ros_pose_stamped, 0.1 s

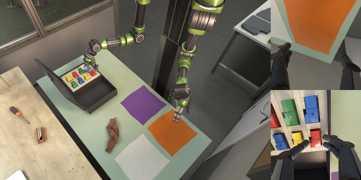R 503 -321 956, 0 0 -100, -100 3 0, 36, tips 0 -27 145, 12 26 147, -12 27 147. L 281 427 980, 33 34 -88, -94 6 -33, 126, tips 0 75 145, 12 -74 147, -12 -74 147. Base. Camera 898 581 2084, -39 -39 -83, -74 67 3
right_pose: {position: {x: 0.5028, y: -0.3206, z: 0.9556}, orientation: {x: -0.696, y: 0.718, z: 0.000, w: 0.002}}
right_gripper: {position: 0.0361}
right_thumb: {thumb_x: 0.0000, thumb_y: -0.0268, thumb_z: 0.1452}
right_index: {index_x: 0.0115, index_y: 0.0261, index_z: 0.1465}
right_middle: {middle_x: -0.0115, middle_y: 0.0265, middle_z: 0.1469}
left_pose: {position: {x: 0.2814, y: 0.4269, z: 0.9800}, orientation: {x: -0.685, y: 0.685, z: 0.004, w: 0.247}}
left_gripper: {position: 0.1261}
left_thumb: {thumb_x: 0.0000, thumb_y: 0.0752, thumb_z: 0.1454}
left_index: {index_x: 0.0115, index_y: -0.0741, index_z: 0.1465}
left_middle: {middle_x: -0.0115, middle_y: -0.0741, middle_z: 0.1465}
base: {forward: 0.0000, left: 0.0000, turn_left: 0.000}

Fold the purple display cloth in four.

right_pose: {position: {x: 0.5026, y: -0.3201, z: 0.9688}, orientation: {x: -0.696, y: 0.718, z: 0.001, w: 0.002}}
right_gripper: {position: 0.0369}
right_thumb: {thumb_x: 0.0000, thumb_y: -0.0278, thumb_z: 0.1452}
right_index: {index_x: 0.0115, index_y: 0.0262, index_z: 0.1465}
right_middle: {middle_x: -0.0115, middle_y: 0.0260, middle_z: 0.1468}
left_pose: {position: {x: 0.2813, y: 0.4269, z: 0.9800}, orientation: {x: -0.685, y: 0.685, z: 0.004, w: 0.247}}
base: {forward: -0.0001, left: 0.0002, turn_left: 0.000}
